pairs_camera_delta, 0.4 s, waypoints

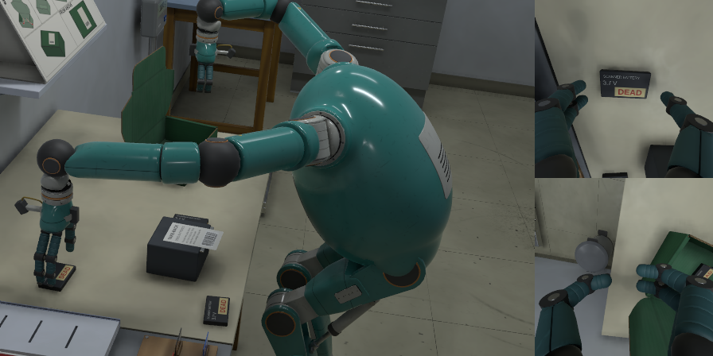R -186 -253 2236, -13 88 46, 15 48 -87, 30, tips 0 -24 130, 12 23 131, -12 23 131. L -422 168 1580, -11 88 47, 16 -45 88, 104, tips 0 61 145, 12 -60 147, -12 -60 147. Base. Camera 972, 11 -88 -46

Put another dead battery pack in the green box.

R: position x=+0 y=+0 z=+0 grip=-1 thumb thumb_x=+0 thumb_y=+0 thumb_z=+0 index index_x=+0 index_y=+0 index_z=+0 middle middle_x=+0 middle_y=+0 middle_z=+1 | L: position x=-2 y=+3 z=+2 rotation rx=-0.2 ry=+0.0 rz=+0.1 grip=-7 thumb thumb_x=+0 thumb_y=-4 thumb_z=+0 index index_x=+0 index_y=+4 index_z=+0 middle middle_x=+0 middle_y=+4 middle_z=+0 | base forward=+0 left=+0 turn_left=+0.0
